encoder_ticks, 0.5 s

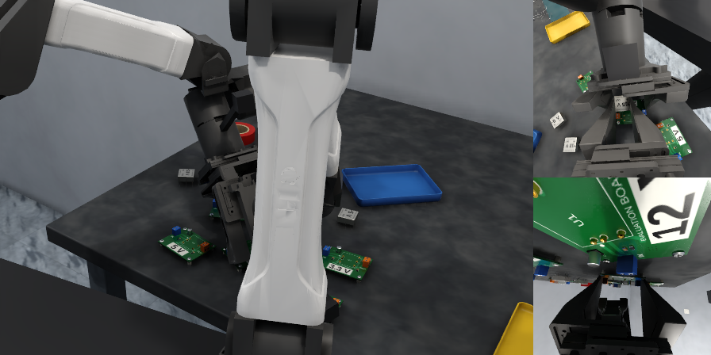R joints 15 9 152 -24 61 -27, 360 -152 13, 45 62 -64, -81 59 0, 64. L joints 40 66 45 63 46 94, 371 -155 72, -39 -58 -71, -80 60 -5, 24. Camera -272 -418 520, 81 32 -49, 39 -92 4
2219,2148,3775,1779,2742,1740,64,2501,2797,2563,2765,2567,3120,24

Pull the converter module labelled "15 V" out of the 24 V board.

2219,2143,3780,1778,2743,1740,54,2493,2796,2537,2823,2635,3101,19
